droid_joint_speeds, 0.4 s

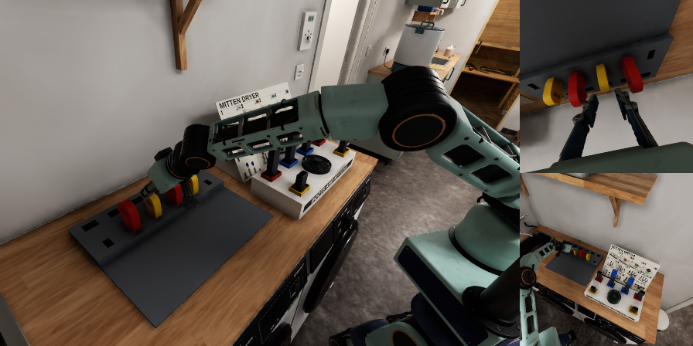R joints -80 58 -22 63 -12 27 47, 415 706 138, 54 39 -74, -59 81 0, 40. Torso joints 425. Base. Camera -175 634 604, 76 -29 -58, -29 -95 9

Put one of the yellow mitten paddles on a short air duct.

[0.04, 0.14, 0.01, -0.11, 0.01, -0.03, 0.01, 0.71, 0.000, 0.000, 0.000, 0.000]
